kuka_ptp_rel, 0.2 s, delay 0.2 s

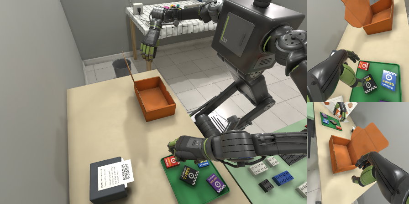R joints 49 60 -42 123 77 -64 4, 436 -169 954, 9 11 -99, 65 75 14, 33, tips 15 22 125, 21 70 126, 4 71 126, -12 71 122, -28 72 109. L joints 56 70 -57 90 101 -60 -39, 492 359 879, 0 0 -100, -65 76 0, 66, tips 15 -6 124, 24 -88 125, 6 -88 125, -10 -40 67, -21 -39 60. Torso joints 380. Base. Camera 683 554 1415, -23 -65 -73, -94 33 1

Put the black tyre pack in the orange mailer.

R: GRIP(29.9)
R: SET_thumb({thumb_x -0.4, thumb_y -2.3, thumb_z 1.3})
L: PTP_REL {A1 -0.76, A2 0.11, A3 0.08, A4 -1.04, A5 0.80, A6 0.41, A7 -1.31}
L: GRIP(66.8)
